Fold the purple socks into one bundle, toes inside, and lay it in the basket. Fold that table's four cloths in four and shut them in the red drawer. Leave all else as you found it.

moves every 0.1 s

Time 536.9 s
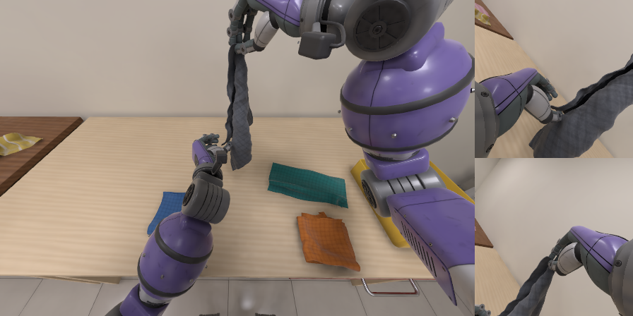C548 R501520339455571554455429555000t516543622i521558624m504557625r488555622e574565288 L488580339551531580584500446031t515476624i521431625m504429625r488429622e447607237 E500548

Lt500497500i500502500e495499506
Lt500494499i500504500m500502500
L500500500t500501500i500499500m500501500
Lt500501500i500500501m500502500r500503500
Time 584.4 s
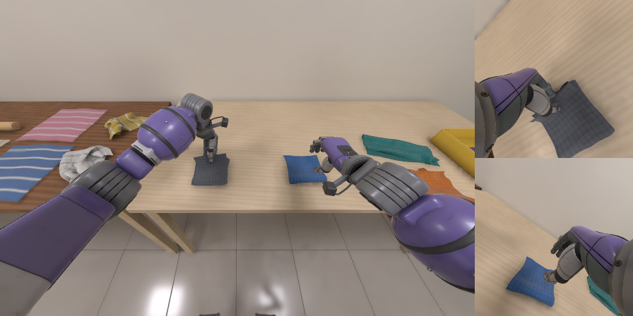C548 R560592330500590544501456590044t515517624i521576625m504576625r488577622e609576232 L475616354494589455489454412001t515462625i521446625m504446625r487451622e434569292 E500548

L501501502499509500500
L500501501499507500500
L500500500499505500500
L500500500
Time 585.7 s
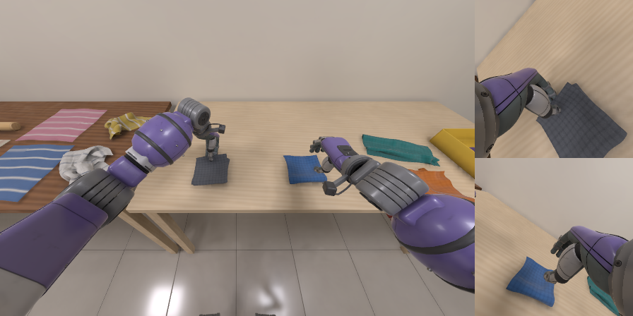C548 R560592330500590544501456590044t515517624i521576625m504576625r488577622e609576232 L475616358493595471479470407010t515465625i521441626m504441625r487441622e430572289 E500548

L500500504507500499500t500507500i500493500m500493500r500492500e491502496
L500500504507500498500t500502500i500499500m500499500r500498500
L500499504507500498500t500506500i500494500m500494500r500494500
L500499504508500498500t500502500i500499500m500499500r500499500
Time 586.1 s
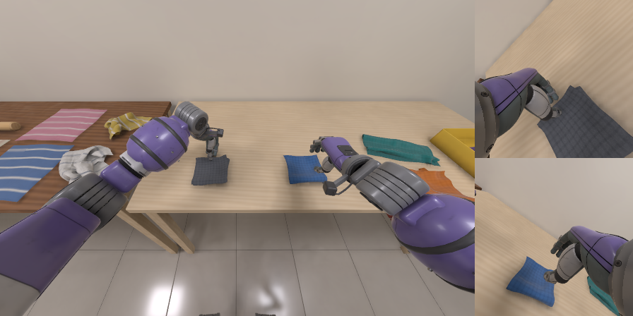C548 R560591330500590544501456590044t515517624i521576625m504576625r488577622e609576232 L475616360495598481478480404020t515471625i521436625m504436625r487435622e427573287 E500548

L500499504508500498500t500507500i500493500m500493500r500493500
L500499504507500499500t500502500i500499500m500499500r500499500
L500493503507498499500t500506500i500494500m500494500r500494500
L500487502506496499500t500509500i500491500m500491500r500492500
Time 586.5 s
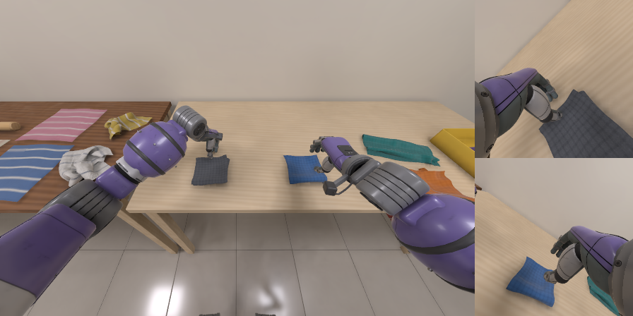C548 R560591330500590544501456590044t515517624i521576625m504576625r488577622e609576232 L476615362498600492479491403030t515476625i521431626m504431625r487430622e424575284 E500548

L499481501506496499500i500492500
L498477500506496499500
L498473499506496499500
L499471499506496499500
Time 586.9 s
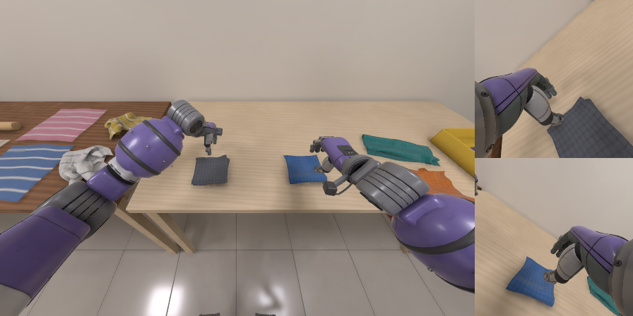C548 R560591330500590544501456590044t515517624i521576625m504576625r488577622e609576232 L475605362499600501485501401046t514484625i521423626m504422625r487423622e422574283 E500548

L499474499506496499500
L499480499506496499500
L499489499
L500497499501499500500
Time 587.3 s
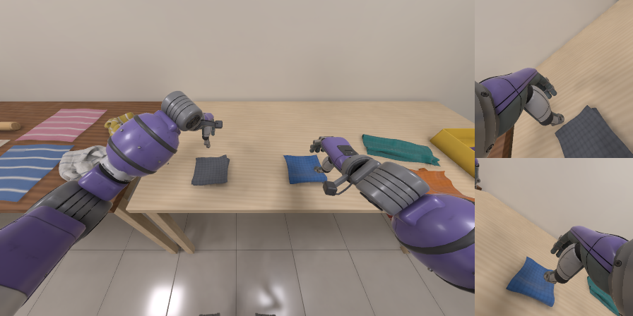C548 R560591330500590544501456590044t515517624i521576625m504576625r488577622e609576232 L475596362501600509490509401046t514484625i521423626m504422625r487423622e420574283 E500548

hold
hold
hold
B500499500
B500497500
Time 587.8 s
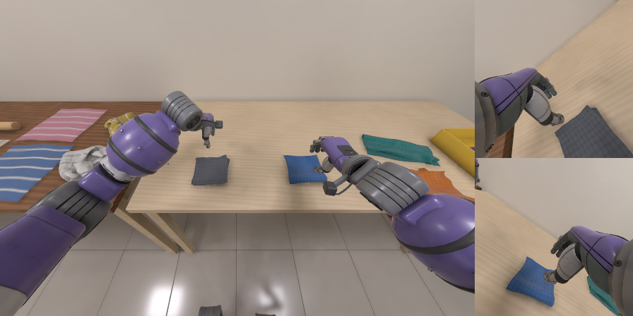C548 R560591330500590544501456590044t515517624i521576625m504576625r488577622e609576232 L475597362501600509491509401046t514484625i521423626m504422625r487423622e420574283 E500548

B501494500
B501492500
B501490500
B502488500
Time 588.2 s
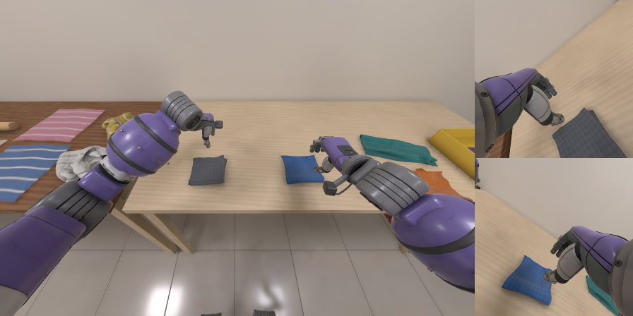C548 R560591330500590544501456590044t515517624i521576625m504576625r488577622e609576232 L475597362501600509491509401046t514484625i521423626m504422625r487423622e420574283 E500548

B502486500
B502484500
B502482500
B503479500
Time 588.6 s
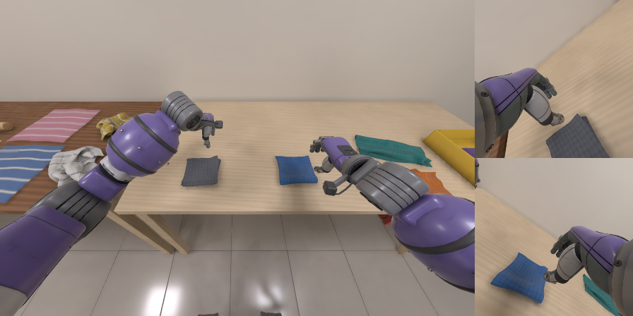C548 R560591330500590544501456590044t515517624i521576625m504576625r488577622e609576232 L475597362501600509491509401046t514484625i521423626m504422625r487423622e421574283 E500548

B503477500
B503476500
B503474500
B503473500
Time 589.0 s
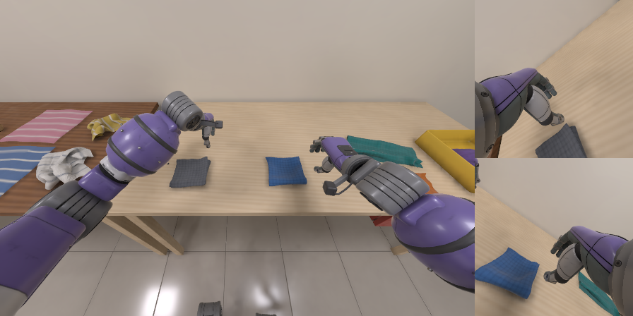C548 R560591330500590544501456590044t515517624i521576625m504576625r488577622e610576232 L475597362501600509491509401046t514484625i521423626m504422625r487423622e422574283 E500548

B503471500
B504470500
B504467500
B504466500
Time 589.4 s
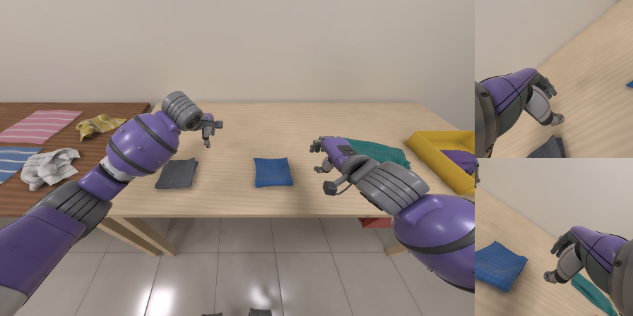C548 R560591330500590544501456590044t515517624i521576625m504576625r488577622e611576232 L475597362501600509491509401046t514484625i521423626m504422625r487423622e422574284 E500548

B504465500
B505464500
B505462500
B505462500
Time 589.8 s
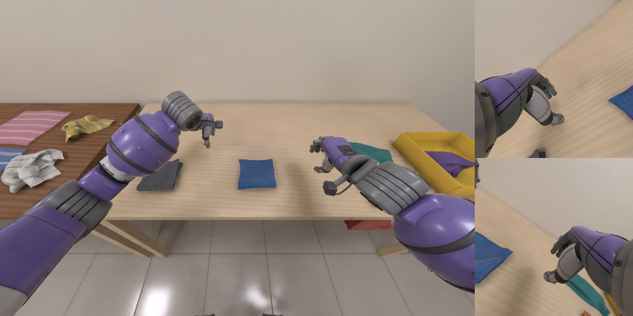C548 R560591330500590544501456590044t515517624i521576625m504576625r488577622e609576232 L475597362501600509491509401046t514484625i521423626m504422625r487423622e420574283 E500548

L500500500 B505461501
B505461501
B505460500
B505460500
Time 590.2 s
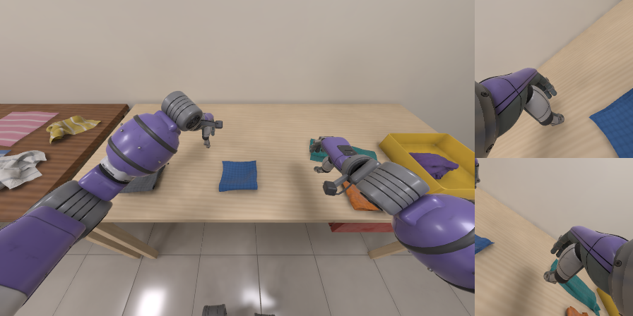C548 R560591330500590544501456590044t515517624i521576625m504576625r488577622e609576232 L475597362501600509491509401046t514484625i521423626m504422625r487423622e420574283 E500548

B505459500
B505460500
B505459500
B505458500
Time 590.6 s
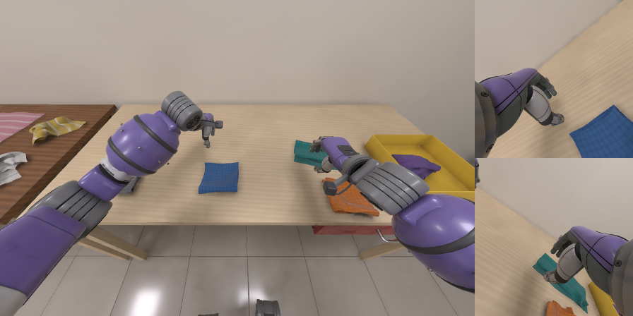C548 R560591330500590544501456590044t515517624i521576625m504576625r488577622e611576232 L475597362501600509491509401046t514484625i521423626m504422625r487423622e423574283 E500548

B505459500
B505460500
B505461500
B505461500
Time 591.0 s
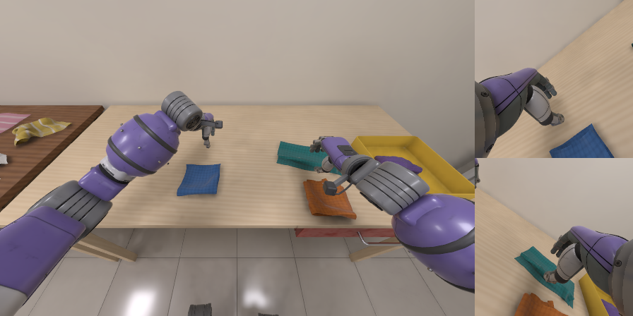C548 R560591330500590544501456590044t515517624i521576625m504576625r488577622e609576232 L475597362501600509491509401046t514484625i521423626m504422625r487423622e420574283 E500548

B504462500
B504462500
B505463500
B505464500
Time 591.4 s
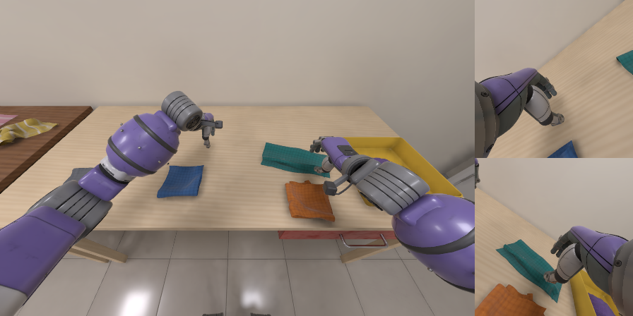C548 R560591330500590544501456590044t515517624i521576625m504576625r488577622e609576232 L475596362501600509491509401046t514484625i521423626m504422625r487423622e420574283 E500548

B504465500
B504466500
B504468500
B504469500
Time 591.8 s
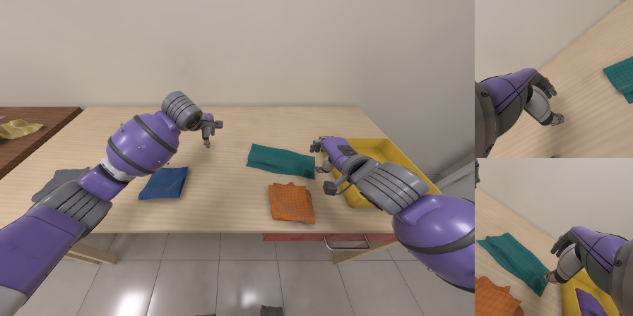C548 R560591330500590544501456590044t515517624i521576625m504576625r488577622e609576232 L475596362501600509491509401046t514484625i521423626m504422625r487423622e420574283 E500548

B504470500
B503473500
B503474500
B503477500
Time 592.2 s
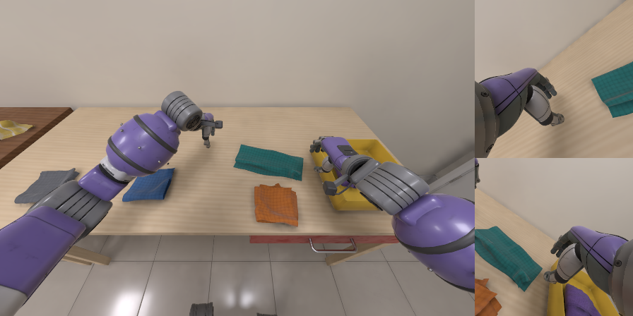C548 R560591330500590544501456590044t515517624i521576625m504576625r488577622e609576232 L475597362501600509491509401046t514484625i521423626m504422625r487423622e420574283 E500548

B503478501
B502480501
B502482500
B502484499
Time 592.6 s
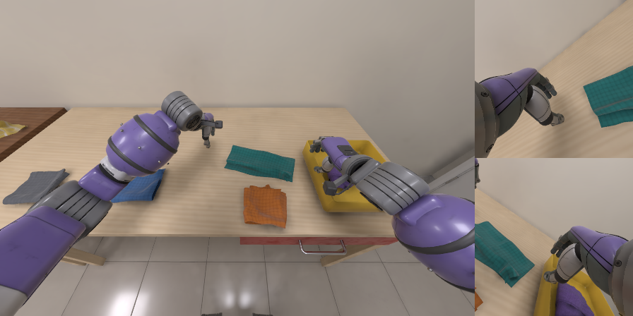C548 R560591330500590544501456590044t515517624i521576625m504576625r488577622e609576232 L474597362501600509491509401046t514484625i521423626m504422625r487423622e420574283 E500548

B502486500
B502489500
B501491500
B501493500
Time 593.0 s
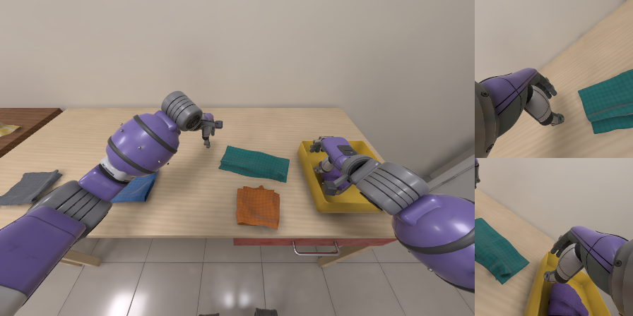C548 R560591330500590544501456590044t515517624i521576625m504576625r488577622e609576232 L475597362501600509491509401046t514484625i521423626m504422625r487423622e420574283 E500548

B500495500
B500497500
hold
hold
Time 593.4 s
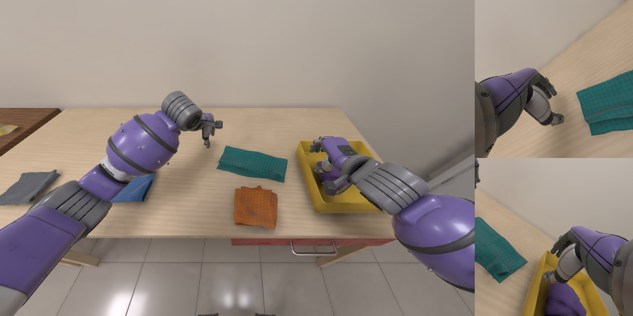C548 R560591330500590544501456590044t515517624i521576625m504576625r488577622e609576232 L475597362501600509491509401046t514484625i521423626m504422625r487423622e420574283 E500548

L503500500500503500500i500499500r500499500
L508500500500507500500t501502500i500498500m500499500r500498500
L512500500499511500500i500498500m500498500r500497500
L515501499499515500500i500498500
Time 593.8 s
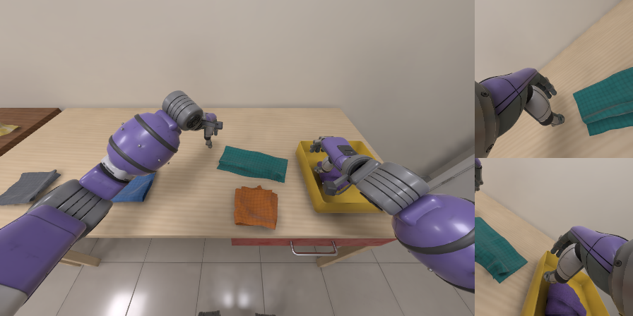C548 R560591330500590544501456590044t515517624i521576625m504576625r488577622e609576232 L478597362501600508481508402049t515485625i521421626m504421625r487421622e421573284 E500548

L516501499499516500500t500502500i500497500m500497500r500497500
L516501499500516500500t500502500
L515501500500516500500t500503500i500497500m500497500r500497500
L514502499499516500500
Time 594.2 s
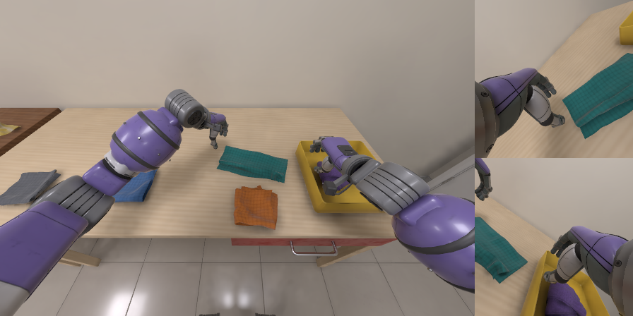C548 R560591330500590544501456590044t515517624i521576625m504576625r488577622e609576232 L484597361503600507458507409054t515487625i521418626m504418625r487418622e422572285 E500548

L515502499499516500500t500503500i500497500m500497500r500497500
L515502499499516500500t500503500
L514502499500515500500t500504500i500497500m500497500r500497500
L514502499500516500500
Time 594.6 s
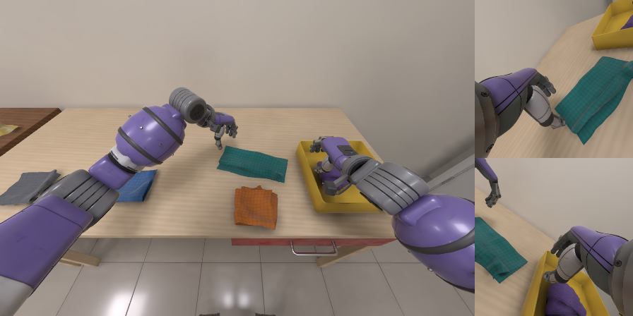C548 R560591330500590544501456590044t515517624i521576625m504576625r488577622e609576232 L491598361504600505438506422061t515491625i521415626m504415625r487415622e424570287 E500548

L513502499499516500500t500503500i500497500m500497500r500497500
L513502499499516501500t500503500i500497500m500497500r500497500
L513503499499515501500t500503500i500497500m500497500r500497500
L513503498500516500500t500503500i500497500m500497500r500497500
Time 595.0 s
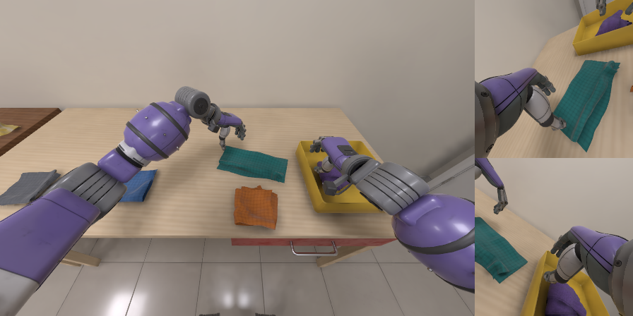C548 R560591330500590544501456590044t515517624i521576625m504576625r488577622e609576232 L497599360504600503421505439068t515495625i521412626m504412625r487411622e428568290 E500548

L513504498500516500500t500503500i500497500m500497500
L513505498500516501500t500503500i500497500m500497500r500497500
L513505498500516501500t500503500m500497500
L513505498500516501500t500504500i500497500m500497500r500496500
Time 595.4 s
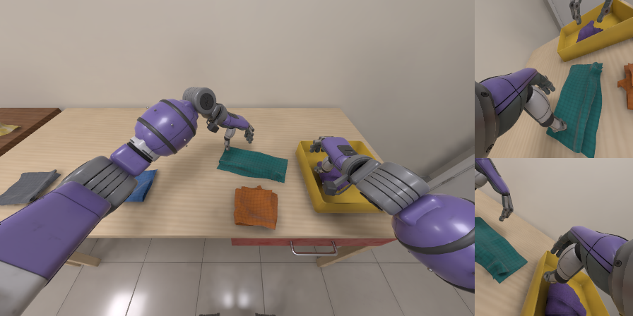C548 R560591330500590544501456590044t515517624i521576625m504576625r488577622e609576232 L501601359503600502410504457074t515498625i521408626m504408625r487408622e434567293 E500548

L512506498499516501500
L511507498499515500500t500503500i500496500m500497500r501497500
L511509498500516500500
L510510498500516501500t500503500i500497500m500496500r500497500
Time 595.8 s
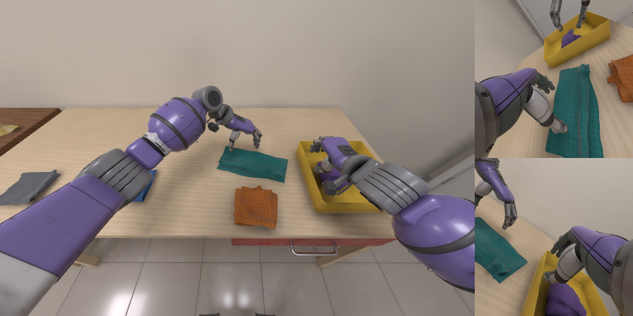C548 R560591330500590544501456590044t515517624i521576625m504576625r488577622e609576232 L507604358503600500402503479082t515502625i521404626m504405625r488404622e442564296 E500548

L509510499500515501500
L508512499500515501500t500502500i500498500m500497500r500497500
L507518500500513501500
L506523500500510501500t500501500
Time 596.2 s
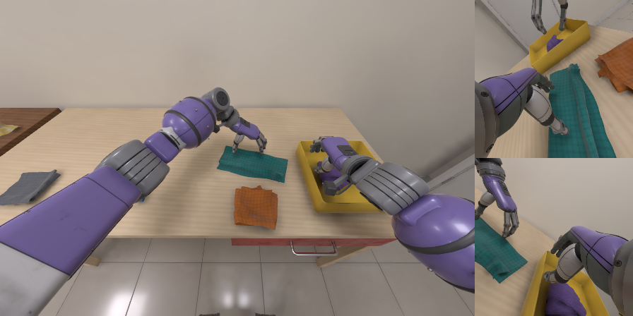C548 R560591330500590544501456590044t515517624i521576625m504576625r488577622e609576232 L510609358502600500400502502088t515505625i521401626m504401625r488401622e452561298 E500548

L504523500500507501500
L502519501501505501500
L501511501
hold
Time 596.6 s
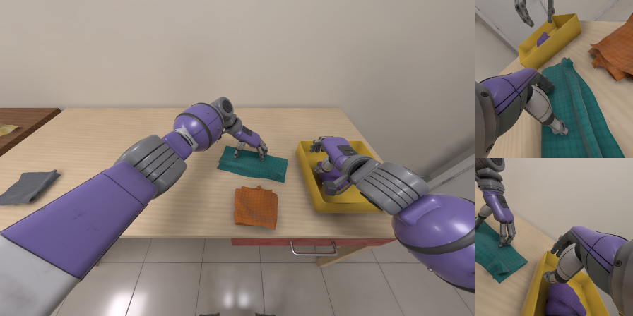C548 R560591330500590544501456590044t515517624i521576625m504576625r488577622e609576232 L512618358501600500401501512089t515505625i521401626m504401625r488401622e460558298 E500548

L500500500
hold
hold
hold
L500501500
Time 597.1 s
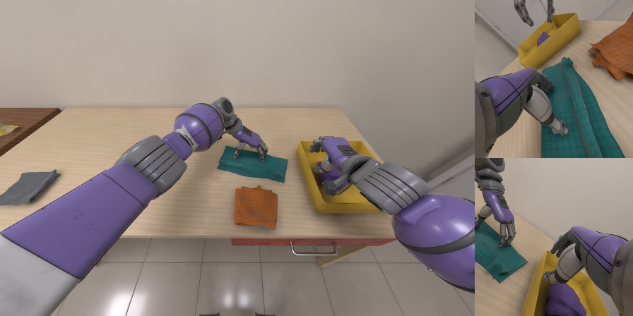C548 R560591330500590544501456590044t515517624i521576625m504576625r488577622e609576232 L512618358501600500401501512089t515505625i521401626m504401625r488401622e460559298 E500548

L500502500
L500502500
L500503500
L500503500
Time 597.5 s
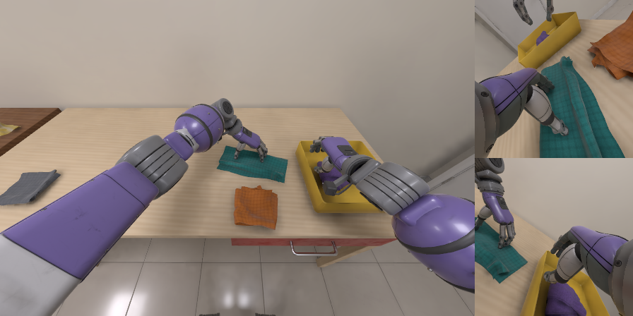C548 R560591330500590544501456590044t515517624i521576625m504576625r488577622e609576232 L512619358501600500401501512089t515505625i521401626m504401625r488401622e460559298 E500548

L500503500
L500503500
L500503500
hold
hold
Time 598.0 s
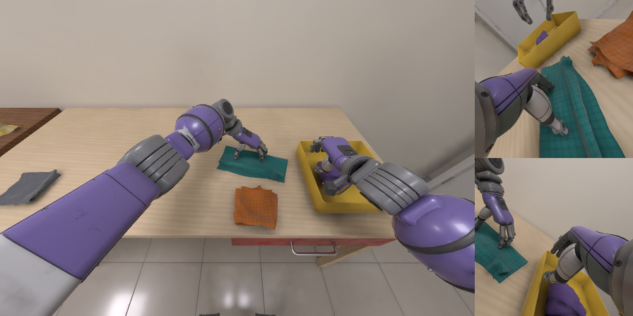C548 R560591330500590544501456590044t515517624i521576625m504576625r488577622e609576232 L512619358501600500401501512090t515506625i521401626m504401625r488400622e461558298 E500548

L497503500499499500500
L493503500499497500500
L488503499500495500500
L483503499500493500500t501501499
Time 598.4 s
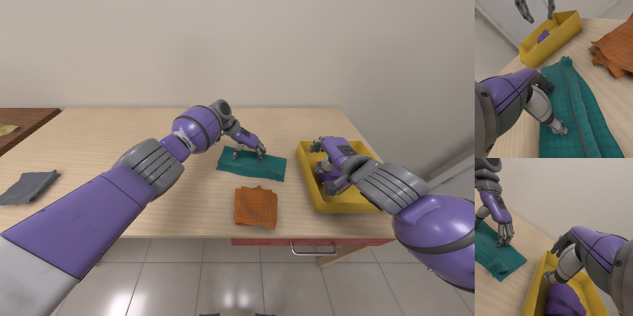C548 R560591330500590544501456590044t515517624i521576625m504576625r488577622e609576232 L510619358501600500400501508090t514505625i521401626m504400625r488400622e456561297 E500548

L480503498499492500500
L480503498499492500500
L479503497500492500500
L480503496500492500500t501501500
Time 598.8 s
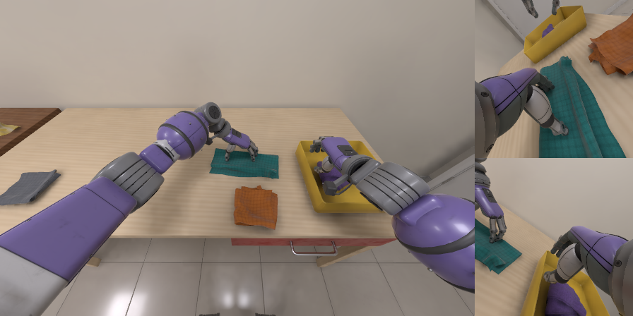C548 R560591330500590544501456590044t515517624i521576625m504576625r488577622e609576232 L502620357501600500400501497090t515505624i521401626m504399625r488400622e445567294 E500548

L480503496499491500500m500503501
L481504496499491500500
L481504495499491500500
L480504494499491501500
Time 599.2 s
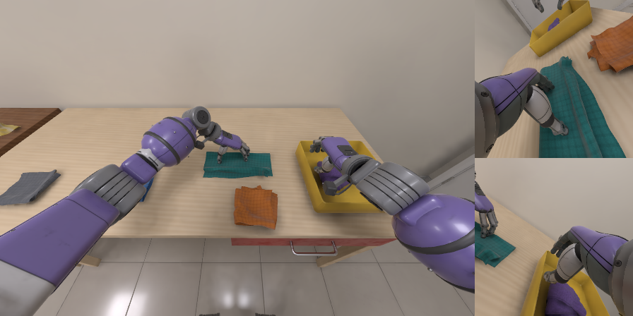C548 R560591330500590544501456590044t515517624i521576625m504576625r488577622e609576232 L495620356502600500401502486090t515505624i521401626m504399625r488400622e435572290 E500548

L480504494500490501500m500503500
L480504493500489500500t501502501m500504500
L481504492499489500500
L481504491499488500500
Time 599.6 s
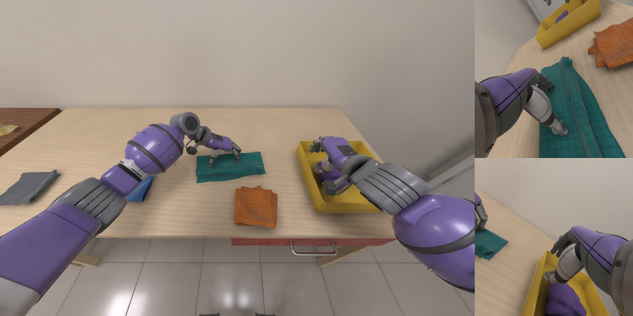C548 R560591330500590544501456590044t515517624i521576625m504576625r488577622e609576232 L487619353501600501405502470090t515506624i521401626m504402625r488400622e426575285 E500548

L481504490499488500500
L481504489499488500500
L482504489499488500500t501500500m499501500
L482504488500488500500
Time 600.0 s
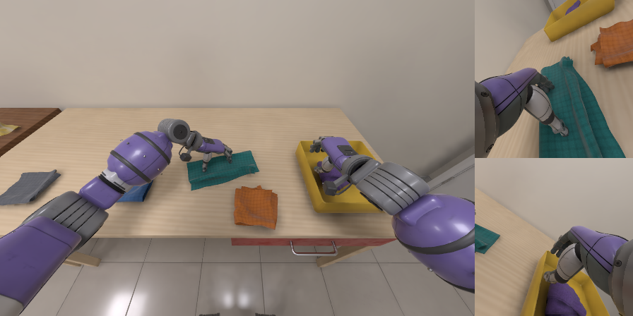C548 R560591330500590544501456590044t515517624i521576625m504576625r488577622e609576232 L480619350501600500411501455090t515506625i521401626m504402625r488400622e417577279 E500548

L482504488500488500500
L483504488499488500500t502500500
L484504488499488500500
L485504488500488500500m500501501
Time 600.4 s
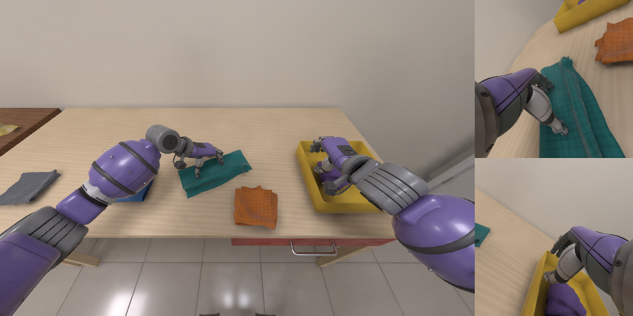C548 R560591330500590544501456590044t515517624i521576625m504576625r488577622e609576232 L473619345501600501421501439089t515505625i521401626m503401625r488400622e410579271 E500548

L487504489500488499500m501501501
L487504489499488499500t501502499
L488504489499488500500m501501500
L489504489500488500500m500501500
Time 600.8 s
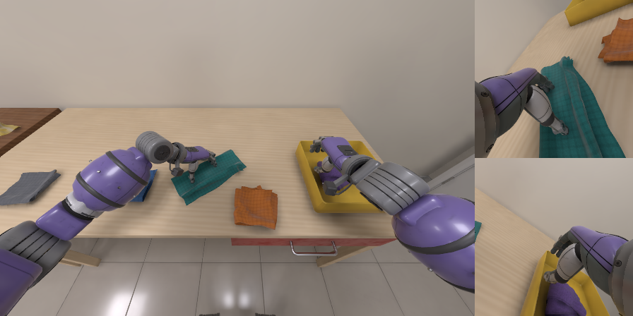C548 R560591330500590544501456590044t515517624i521576625m504576625r488577622e609576232 L468619341501600501433501426090t515505624i521401626m504400625r488400622e405580265 E500548

L490504490500488500500
L491503491499488500500
L491503491499488500500
L492504490499488500500
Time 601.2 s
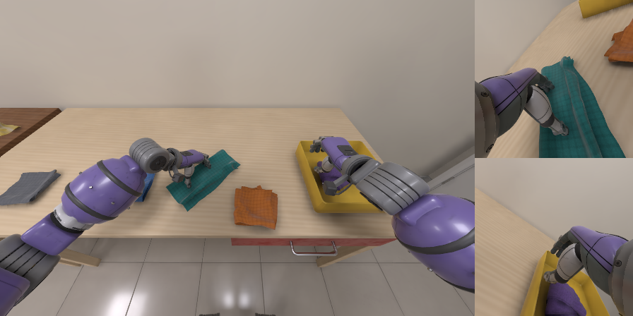C548 R560591330500590544501456590044t515517624i521576625m504576625r488577622e609576232 L464619337501600501447502415090t515506624i521401626m504400625r488400622e402582260 E500548

L493504490499488500500
L493504490499488500500
L493503489499488501500m499503500
L493503489500488501500
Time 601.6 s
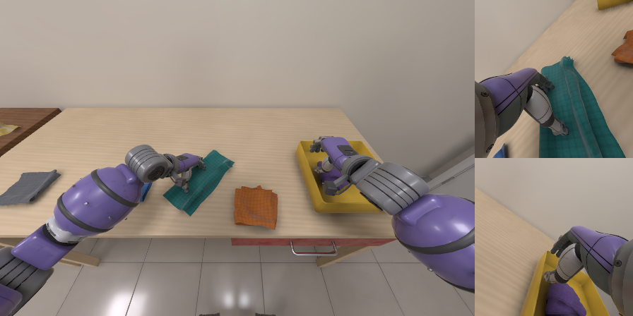C548 R560591330500590544501456590044t515517624i521576625m504576625r488577622e609576232 L461620333501600501462501408090t515506624i521401626m504400625r488400622e401583255 E500548

L493504489500488500500
L494503489499488500500
L495503489499488500500
L495504489500488500500
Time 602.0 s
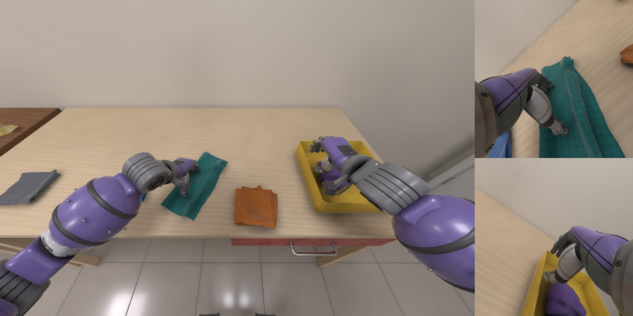C548 R560591330500590544501456590044t515517624i521576625m504576625r488577622e609576232 L459620330501600501476501403090t515506624i521401626m504401625r488400622e401586251 E500548

L495504488500488500500t500501501
L495503487499488500500
L496504486499489500500
L496504486500490500500
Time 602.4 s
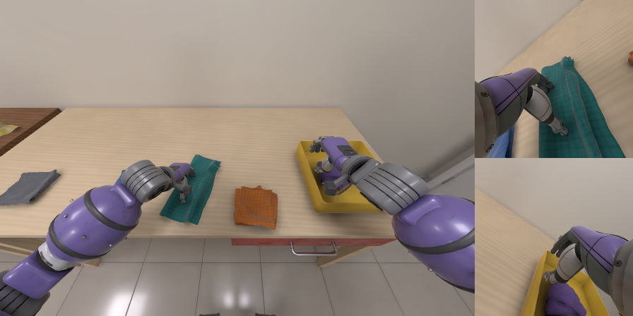C548 R560591330500590544501456590044t515517624i521576625m504576625r488577622e609576232 L456619324501600501495501400090t515506625i521401626m504401625r488400622e402588247 E500548

L496504484500491500500m500501501
L496504483500492500500
L497503482500493500500m501500501
L498504480499493501500t500499500i500501500m500502500r500504500
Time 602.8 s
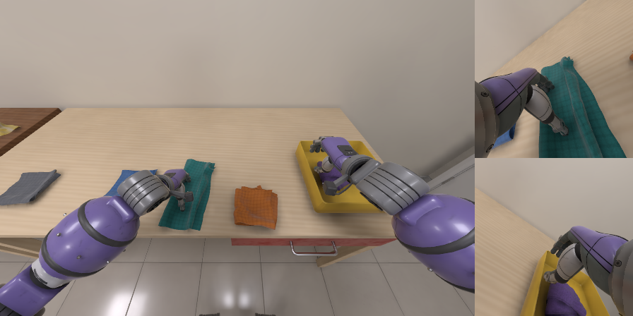C548 R560591330500590544501456590044t515517624i521576625m504576625r488577622e609576232 L455619319501600502506502400090t515506625i521401626m504401626r488400622e402589242 E500548

L498504478499493501500t500494501i500504501m500503500r500506500
L499503478500493500500t500491502i500505501m500504500
L499503480500494500500m500504500
L500504483500495500500t500499500m500502500
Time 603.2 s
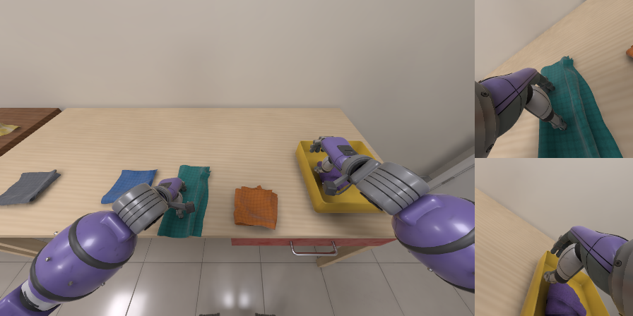C548 R560591330500590544501456590044t515517624i521576625m504576625r488577622e609576232 L454619311501600502516501401077t515497627i521405627m504403626r488406622e402591237 E500548

L500505489500497500500t500503499
L500505494t500505499i500499500r500501500
Lt501507499
Lt501507499i500499499r500502500
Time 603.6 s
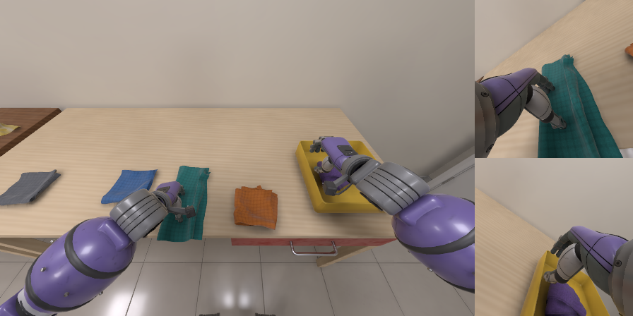C548 R560591330500590544501456590044t515517624i521576625m504576625r488577622e609576232 L454619307501600501519501402076t514495627i521405627m504404626r488407622e402591235 E500548

Lt501507499i500499499m500499500
Lt500507499
hold
Li500499500
